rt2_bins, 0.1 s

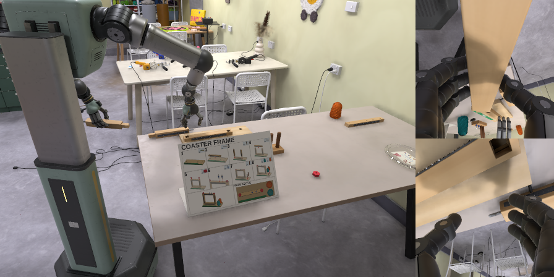R 484 -418 842, 25 -2 -97, -8 100 -4, 61, tips 0 -40 145, 23 38 146, 0 39 147, -23 39 146. L 340 57 878, 16 -38 -91, 99 2 17, 30, tips 0 24 144, 23 -24 147, 0 -24 147, -23 -24 147. Base. Camera -1001 -744 1594, 86 13 -49, 16 -99 1

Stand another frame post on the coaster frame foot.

0 130 136 129 128 129 166 130 128 128 128 128 128 128 128 128 128 128 128 128 128 128 128 128 128 128 223 128 128 128 128 128 128 128 128 128 128 128 128 128 128 128
